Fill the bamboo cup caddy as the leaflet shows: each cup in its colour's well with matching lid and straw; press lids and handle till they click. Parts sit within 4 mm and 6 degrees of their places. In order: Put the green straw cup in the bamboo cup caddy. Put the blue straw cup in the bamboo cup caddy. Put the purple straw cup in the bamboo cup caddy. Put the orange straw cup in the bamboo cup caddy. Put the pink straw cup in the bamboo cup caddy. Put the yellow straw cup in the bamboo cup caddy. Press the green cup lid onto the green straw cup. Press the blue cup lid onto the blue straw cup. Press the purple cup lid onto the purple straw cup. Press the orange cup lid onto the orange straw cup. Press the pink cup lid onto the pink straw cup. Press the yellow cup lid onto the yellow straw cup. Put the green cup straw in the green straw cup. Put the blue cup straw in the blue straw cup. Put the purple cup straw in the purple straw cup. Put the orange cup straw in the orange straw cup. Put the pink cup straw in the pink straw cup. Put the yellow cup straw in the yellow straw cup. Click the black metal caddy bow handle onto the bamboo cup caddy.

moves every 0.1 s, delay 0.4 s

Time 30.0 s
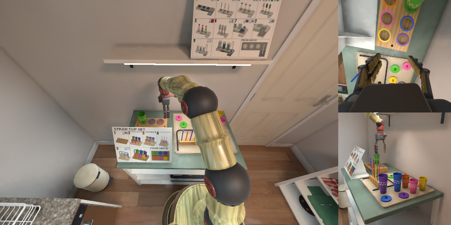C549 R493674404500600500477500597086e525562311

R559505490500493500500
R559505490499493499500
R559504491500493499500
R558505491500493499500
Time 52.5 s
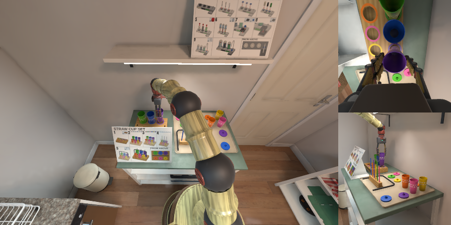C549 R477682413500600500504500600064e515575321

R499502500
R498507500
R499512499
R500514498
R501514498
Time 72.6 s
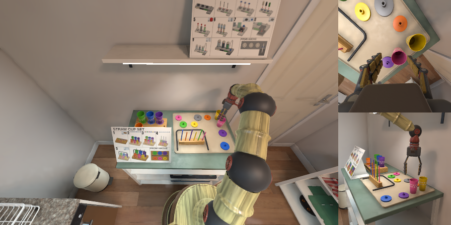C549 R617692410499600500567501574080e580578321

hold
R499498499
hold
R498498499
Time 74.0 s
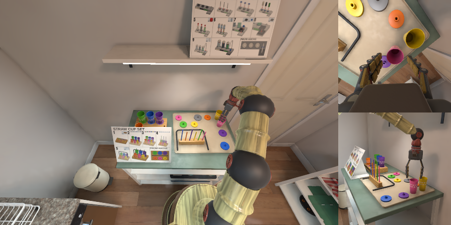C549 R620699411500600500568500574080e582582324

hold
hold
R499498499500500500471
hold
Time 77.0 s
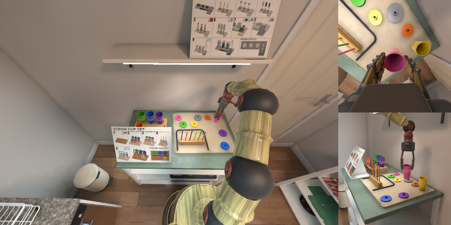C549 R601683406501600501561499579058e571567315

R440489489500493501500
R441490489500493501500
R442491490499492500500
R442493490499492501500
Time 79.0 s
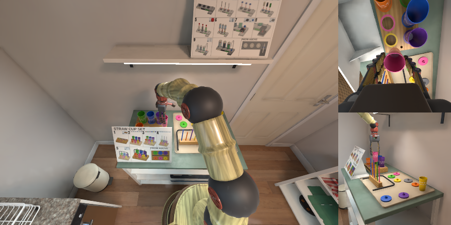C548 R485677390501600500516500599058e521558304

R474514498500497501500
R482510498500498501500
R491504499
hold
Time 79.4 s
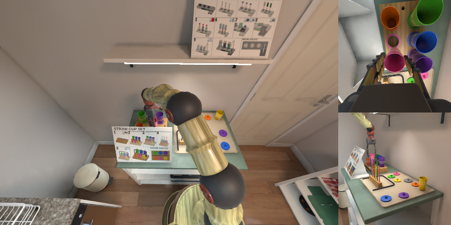C548 R462686389501600500508500600058e508567309

hold
hold
hold
hold
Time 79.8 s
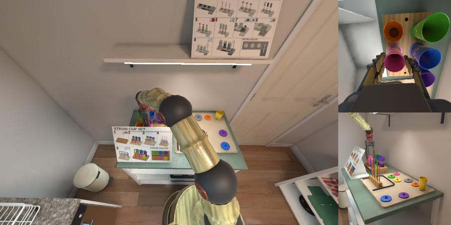C549 R455691388501600500505500600058e505570310

hold
R503498499
hold
hold
hold
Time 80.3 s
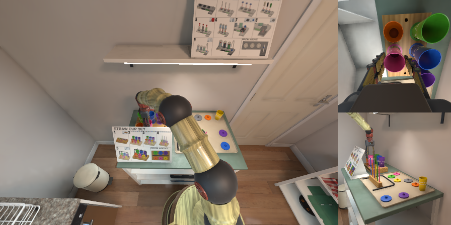C548 R455690388500600500505500600058e505570310

hold
R500503498
R499508498
R500513498
R500513500
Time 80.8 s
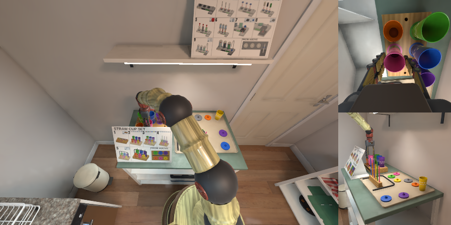C548 R456690388500600500505500600058e505570310

R501514499
R502515499
R502514498
R501512499
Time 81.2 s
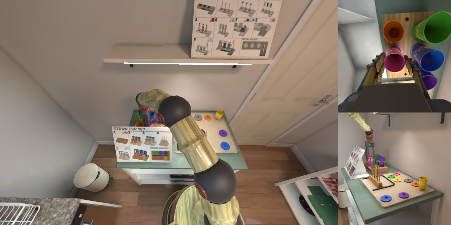C548 R455694388501600500505500600058e504572311

hold
R501501498
hold
hold
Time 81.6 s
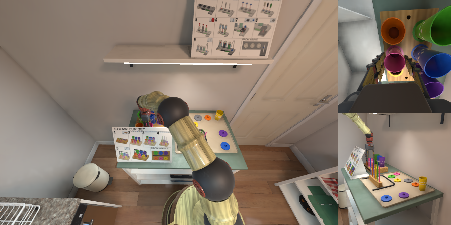C549 R455701388501600500505500600058e503575313

hold
R501499499500500500519
hold
hold
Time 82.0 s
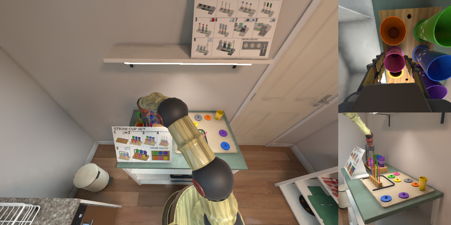C549 R455702388500600500505500600058e503575313

hold
hold
R501498499
hold
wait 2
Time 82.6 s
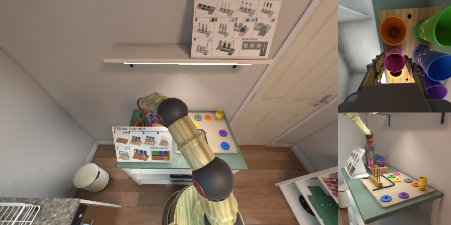C548 R455702388500600500505500600060e503576313

hold
R501484499
R502468499500500500503
R507452500
R516448499
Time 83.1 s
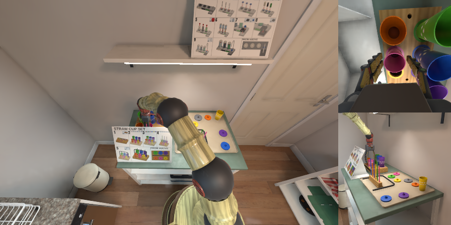C548 R455702388500600500505500600077e503576313

R529452500
R541460502
R550471505
R554478506
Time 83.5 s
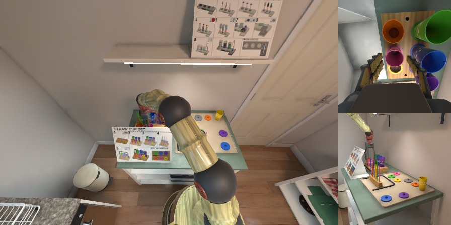C549 R456693388500600500505500600078e506570310

R556485507
R557489508500500500500
R557493510
R558496511
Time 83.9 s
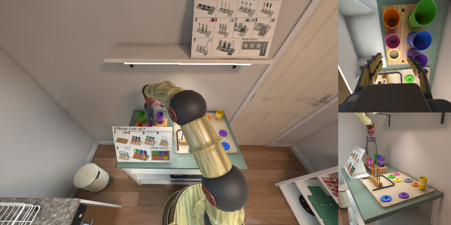C548 R470676390500600500505500600080e515561305

R558498513
R557501513
R557503513
R556504514
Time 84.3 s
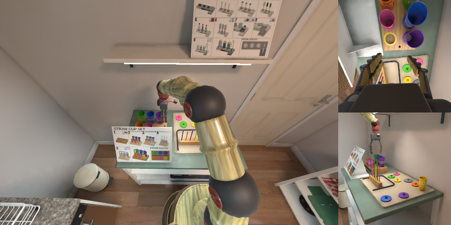C548 R492672393499600500505500600080e525557304

R556505515
R556505515
R556506516
R556507516
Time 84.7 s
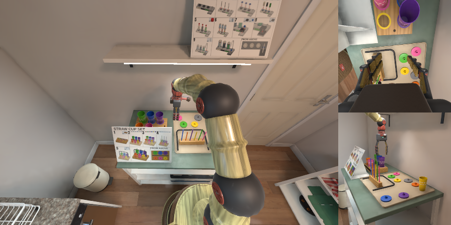C548 R514673399499600500505500600080e534557306

R555508517
R555509517
R554509517
R554509517
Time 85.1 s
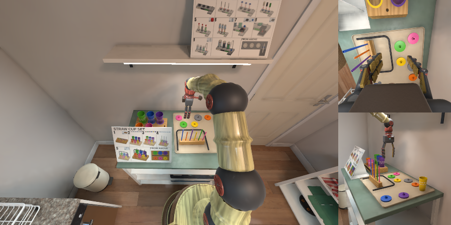C549 R536676405499600500505500600080e543559311

R554509517
R555510517
R555510517
R554510517
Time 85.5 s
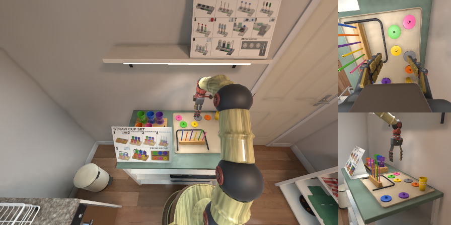C549 R558680413500600500505500600080e552565317

R554510517
R553510516
R553509515
R550508515
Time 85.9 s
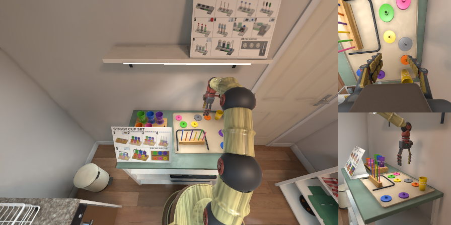C549 R582685421499600500505501600080e565576326

R545507513
R537505509
R528502506
R519500504
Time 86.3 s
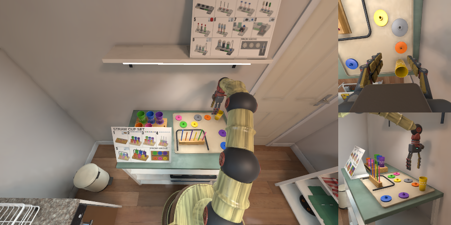C549 R601689427499600499505501600080e573585331

R509500501
R503499500
hold
hold
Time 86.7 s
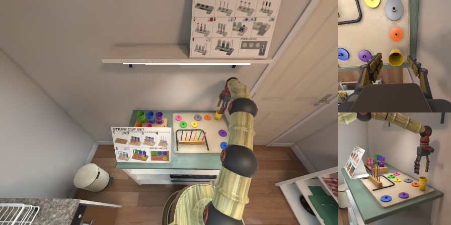C549 R617692431499600500505500600080e581595335

hold
hold
R498498498
R497497498
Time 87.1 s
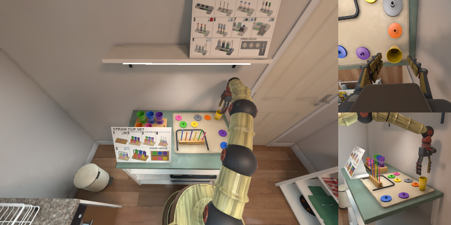C549 R620692432500600500505500600080e583598336

R497497498
hold
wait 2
R500510498
R501522497
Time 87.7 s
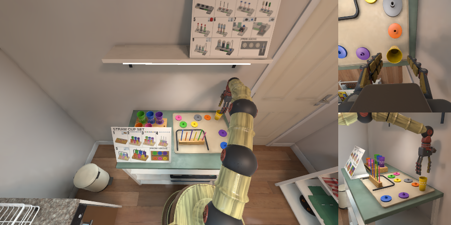C549 R619692432500600500505500600080e582597336

R501531497
R500527499
R499522498
R498516498
R499507498
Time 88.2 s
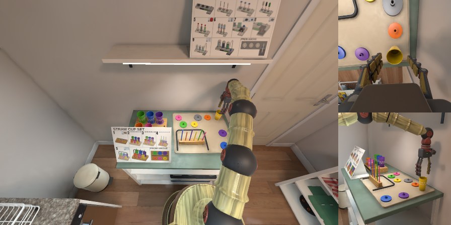C549 R620696432500600500505500600080e583599337

hold
hold
R499498499500500500472
hold
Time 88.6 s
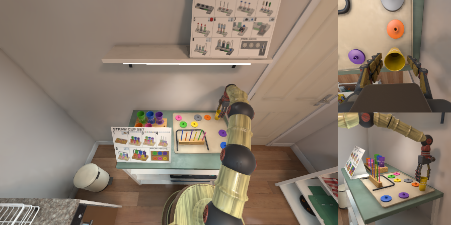C549 R620707432500600500505500600080e583604337

hold
hold
hold
hold
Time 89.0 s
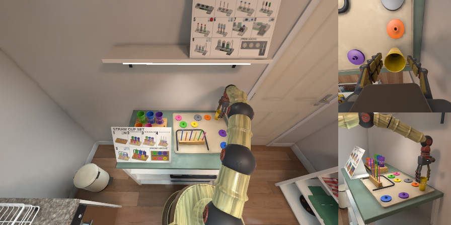C549 R620707432500600500505500600080e584605338

hold
hold
hold
hold
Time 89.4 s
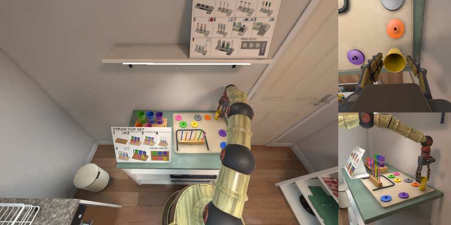C549 R620707432500600500505500600070e584605338

R499498498500500500492
hold
hold
hold
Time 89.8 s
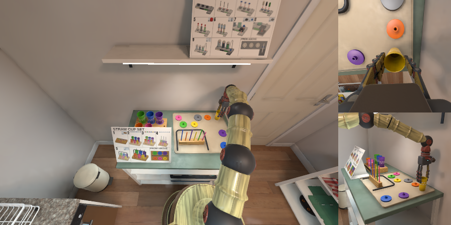C549 R620707432500600500505500600058e584605338

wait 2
R498484498
R496469498
R487453495
R476451490
R464456487
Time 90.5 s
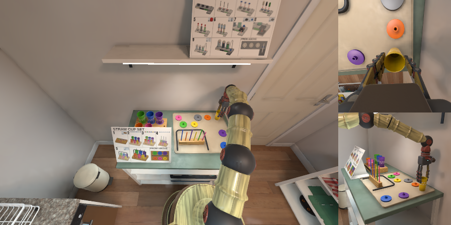C549 R620707432500600500505500600058e584605338

R456464485
R449474483
R447479482
R446484481
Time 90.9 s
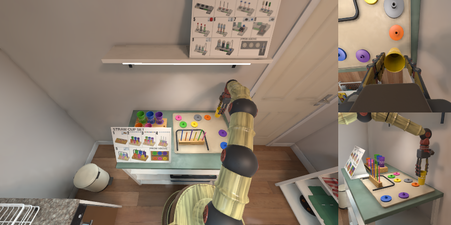C549 R615693430500600501505499600058e580594334

R445486481
R444489480
R444491480
R445494480
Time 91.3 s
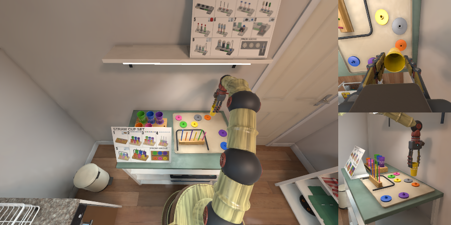C549 R597682424500600501505499600058e570578327

R445495481
R445496481
R445497481
R445498480
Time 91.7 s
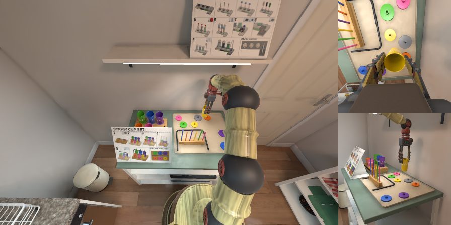C549 R576678417500600500505500600058e559568320

R445500480
R446501481
R446502482
R446504482
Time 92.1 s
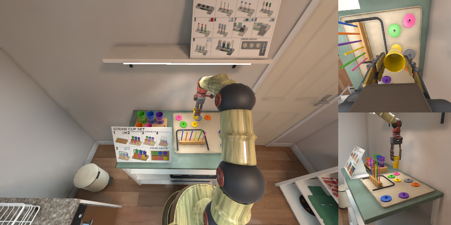C549 R551677409501600500505500600058e547561313

R446505482
R447506482
R447506482
R446508483
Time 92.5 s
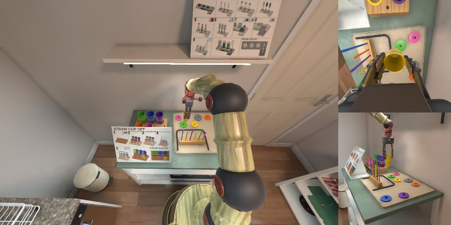C549 R532678403501600500505500600058e540559310

R447510484
R448512485
R451513486
R456513488
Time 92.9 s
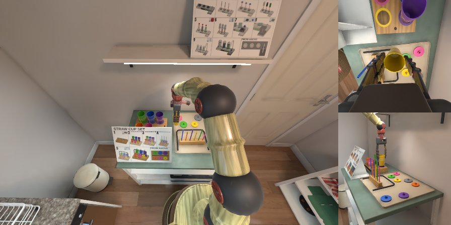C548 R507681395501600500505500600058e529559307

R464511490
R473508493
R482507495
R491503497
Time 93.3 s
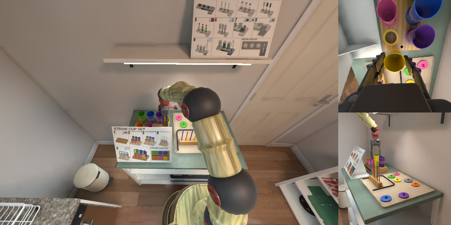C548 R489686390501600500505500600058e522561307

hold
hold
hold
hold
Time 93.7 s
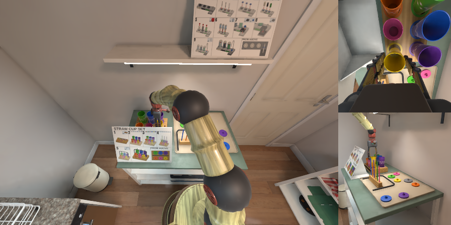C548 R477690387500600500505500600058e516564308

hold
R502498500
hold
hold
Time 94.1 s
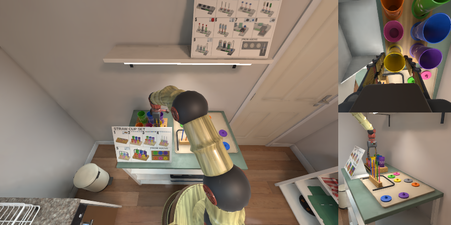C548 R476691387500600500505500600058e515564308

hold
R501505499
R501512500
R501518500
R501518500
R502517499501500500500
